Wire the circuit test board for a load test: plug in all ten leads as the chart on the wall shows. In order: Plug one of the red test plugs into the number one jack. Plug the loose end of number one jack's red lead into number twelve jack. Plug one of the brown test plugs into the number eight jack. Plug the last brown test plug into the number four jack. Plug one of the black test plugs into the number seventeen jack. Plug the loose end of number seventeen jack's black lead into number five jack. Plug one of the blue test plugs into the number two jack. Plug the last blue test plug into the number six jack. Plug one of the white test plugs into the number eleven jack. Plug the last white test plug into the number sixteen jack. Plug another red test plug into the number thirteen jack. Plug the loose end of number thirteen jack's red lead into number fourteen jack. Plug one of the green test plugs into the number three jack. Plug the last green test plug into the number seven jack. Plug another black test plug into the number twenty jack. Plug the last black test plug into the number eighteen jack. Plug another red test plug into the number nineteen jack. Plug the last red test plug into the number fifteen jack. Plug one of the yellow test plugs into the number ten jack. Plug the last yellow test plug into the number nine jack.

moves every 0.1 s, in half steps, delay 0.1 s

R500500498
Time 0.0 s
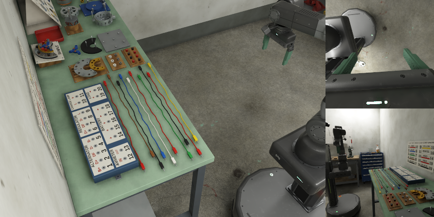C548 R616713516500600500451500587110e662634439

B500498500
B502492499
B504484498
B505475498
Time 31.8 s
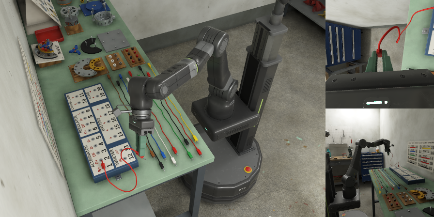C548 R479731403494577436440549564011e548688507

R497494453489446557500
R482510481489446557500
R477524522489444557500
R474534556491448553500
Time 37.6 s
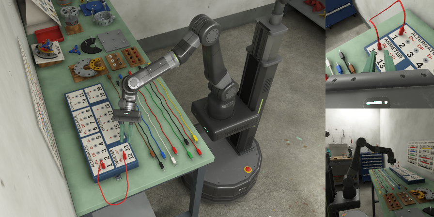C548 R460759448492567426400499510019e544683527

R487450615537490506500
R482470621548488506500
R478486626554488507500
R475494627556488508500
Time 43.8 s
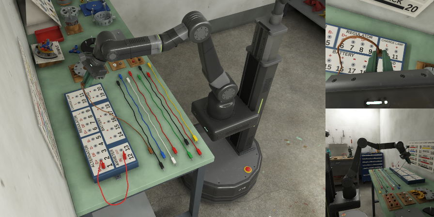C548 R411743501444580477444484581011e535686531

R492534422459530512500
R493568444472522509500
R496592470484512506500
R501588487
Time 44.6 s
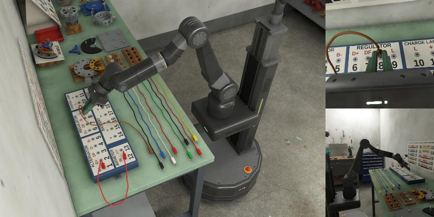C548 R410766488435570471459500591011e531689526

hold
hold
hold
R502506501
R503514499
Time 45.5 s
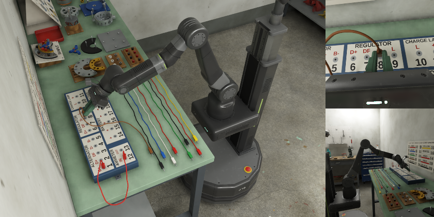C548 R410769488434570471459500591011e530689525

R502506501501500498500
hold
hold
R502508501
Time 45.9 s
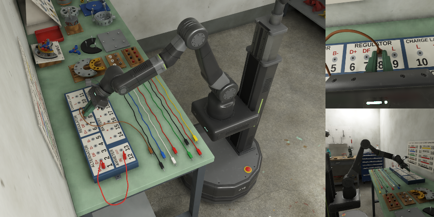C548 R409770488435570471459500591011e529690525

R500516500
R498520499
R498522499502500496500
R498526499
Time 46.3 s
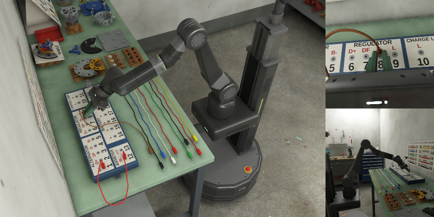C548 R409772488435570471459500591011e528690525

R496530498
R496530498
hold
hold
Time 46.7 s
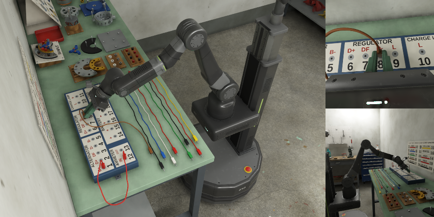C548 R409773488435570471459500591011e528691524

R500510500501500498500
R502500501500500500510
R504498502500500500508
hold
hold
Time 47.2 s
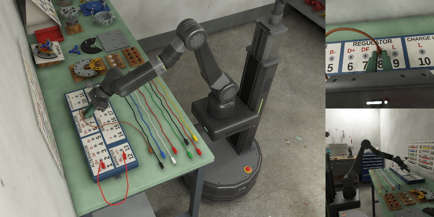C548 R409773488434570471459500591011e529690525

hold
hold
R504494502
R522472510
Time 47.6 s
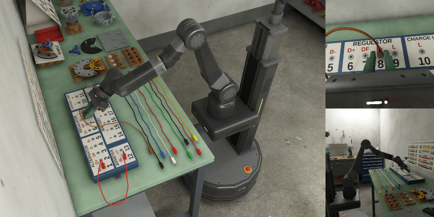C548 R410773488435570471459500591019e529690525

R544446518501502498500
R566426519497506492500
R577426515494512484500
R574440505488520473500
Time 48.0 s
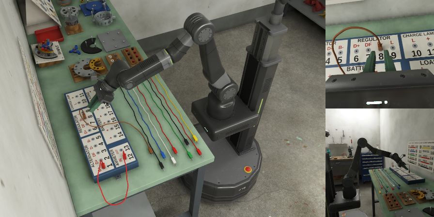C548 R420761492437572472462503593019e543683531

R569458494484528462500
R562472484484532458500
R562480480484532458500
R562488475482532457500
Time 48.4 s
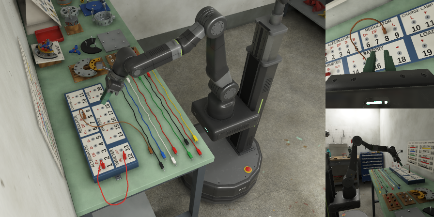C548 R435752490452584475486521597019e549681532

R559492472482532457500
R558494469482532457500
R559496467482532457500
R558496469482532457500
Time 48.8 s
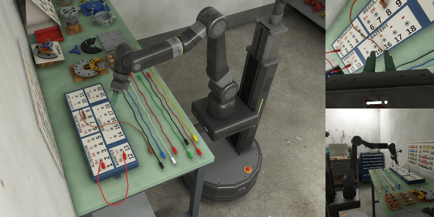C548 R448750484475593472519533593019e549681531

R557496471482532457500
R557494471482532457500
R555496472482532457500
R555498472483532459500
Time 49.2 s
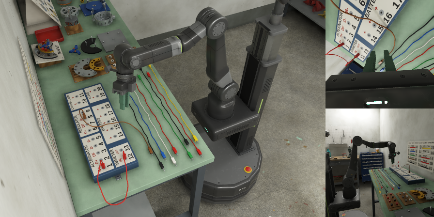C548 R460750477497593463551533579019e548682531

R555502472483532459500
R552512473482532457500
R547522475482532457500
R539534478482530459500
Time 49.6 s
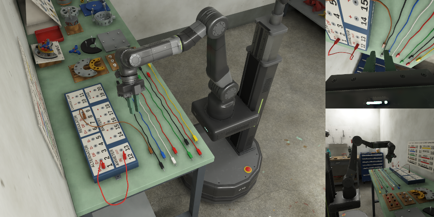C548 R471752471515585450578521559019e548682532

R531546481483530461500
R523568484485526465500
R515584487490520474500
R506578492495510487500
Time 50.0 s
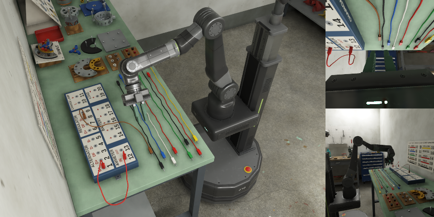C548 R478764467526573436592502540019e543683530

R504560495
R503532499
hold
hold
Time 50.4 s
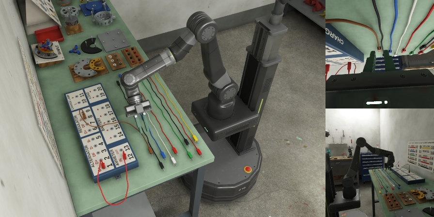C548 R478775465527571435593500537019e539685529

R512502473
R525508441
R530516426
R528522429
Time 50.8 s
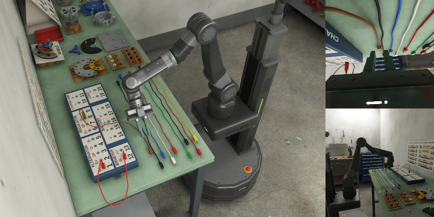C548 R481777457527571435593500538019e540685525

R520532452
R511534481
R503524497
R502512501
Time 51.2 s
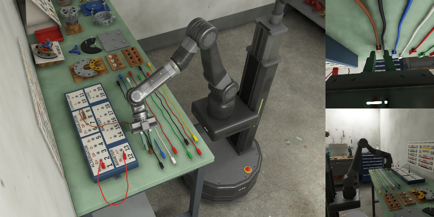C548 R485784448527571435593500538019e538687520

hold
hold
R500504500500498500481
hold
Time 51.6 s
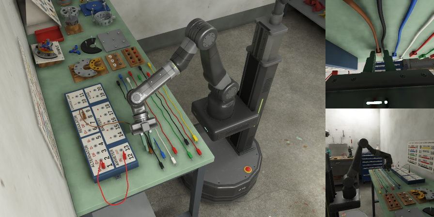C548 R485784448527571435592500538019e537687520

hold
hold
hold
hold
R500468500
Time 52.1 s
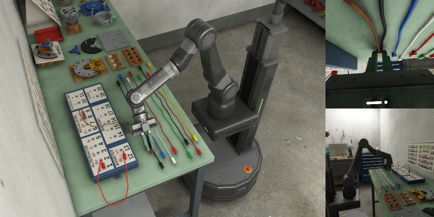C548 R485784448527571435592500538011e537688520

R500430500501500503500
R500398500504490515500
R498386499510480526500
R493386497516470538500
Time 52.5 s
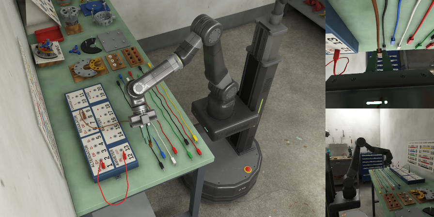C548 R484765448524576440589508545011e546683524

R483394494520464549500
R467402491521462551500
R453408492519462550500
R441420490519462550500
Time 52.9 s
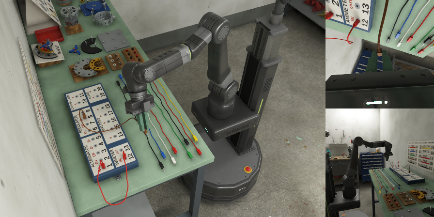C548 R477742446508590457565528570011e550683523

R432430489521462551500
R426440488521462551500
R425444490521462551500
R425444490521462551500
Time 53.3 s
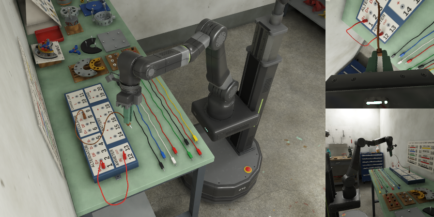C548 R461728443482594470529534590011e546686515

R428444489519460550500
R430446490518460552500
R431448493520462553500
R431448493520462553500
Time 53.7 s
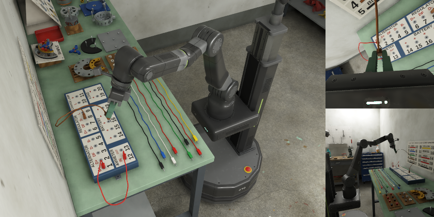C548 R445716441455586475489522597011e543689510

R429452492519464550500
R419460500516468542500
R413482507513474534500
R440536521506486520500
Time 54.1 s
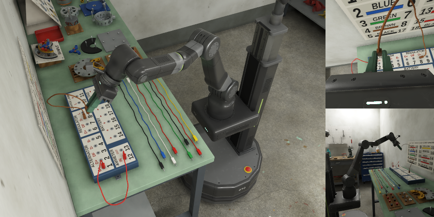C548 R427709440436572472461502592011e537692508

R479588532
R505610537
R514618533
R514620526
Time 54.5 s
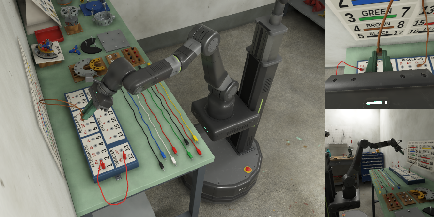C548 R425731447434569471459500591011e541688514

R511620518
R510616511
R508608506
R507586503
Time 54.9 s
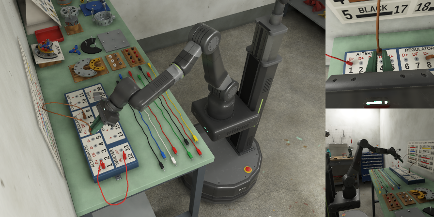C548 R427757449434570471459500591011e539689514

R505562502
R504532502
hold
hold
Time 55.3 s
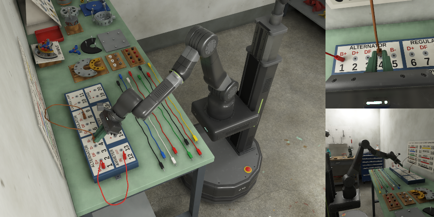C548 R428766449435570471459500591011e538690512

hold
R499506502
R501514503
R502516501
R502510501
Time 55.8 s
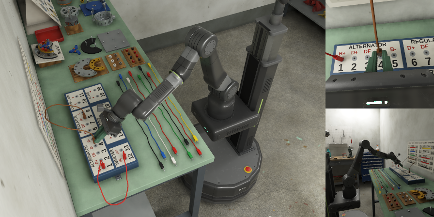C548 R427768450435570471459500591011e537690511

R500508500
R499506502
hold
hold
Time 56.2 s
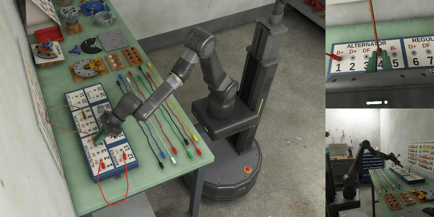C548 R427770449434570471460500591011e536691511

R500508500
R500516500501500498500
R500520500
R498518499501500498500
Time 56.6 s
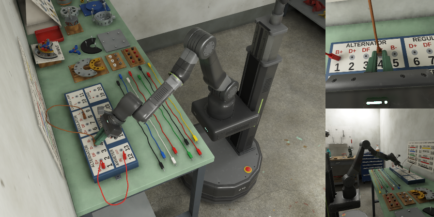C548 R427771449435570471460500591011e536691510

R498524499
R496528498502500496500
R496526498
hold
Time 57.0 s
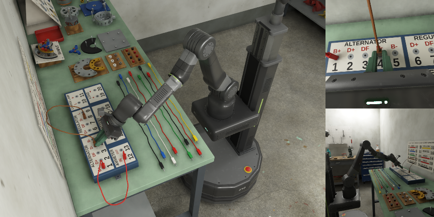C548 R427773449435570471459500591011e535692510

hold
R500510500501500498500
R502500501500500500510
R502498501500500500508
hold
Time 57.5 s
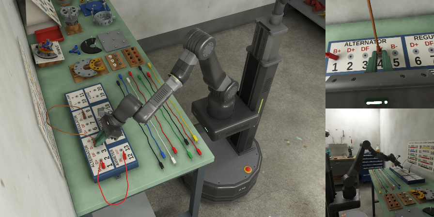C548 R427773449434570471460500591011e535692510

hold
hold
hold
R505494504
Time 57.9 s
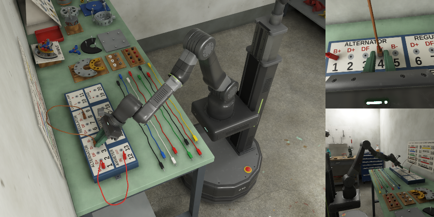C548 R427773449435570471460500591019e535692510

R521472512
R541448521
R557428535503496499500
R561424550510492498500
